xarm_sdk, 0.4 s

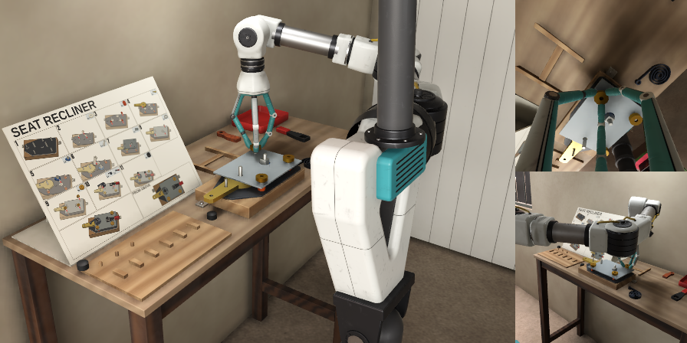R 536 -385 73, -6 1 -100, -99 -15 6, 22, tips 0 -16 198, 14 8 198, -17 11 199. Base. Camera -307 791 708, 52 -73 -44, -81 -58 1
arm.set_servo_cartesian([536.5, -385.1, 73.0, 176.8, 1.0, -81.4])
arm.set_gripper_position(107)
arm.move_thumb(0.0, -16.0, 198.2)
arm.move_index(14.0, 7.7, 198.0)
arm.move_middle(-17.3, 10.7, 198.5)
base.move(0.0, 0.0, 0.0)

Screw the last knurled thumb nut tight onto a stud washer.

arm.set_servo_cartesian([534.3, -383.6, 72.4, 177.1, 1.4, -142.6])
arm.set_gripper_position(35)
arm.move_thumb(-1.0, -5.1, 194.1)
arm.move_index(-10.0, 5.8, 190.0)
arm.move_middle(14.6, -6.5, 184.5)
base.move(-0.1, 0.2, 0.0)
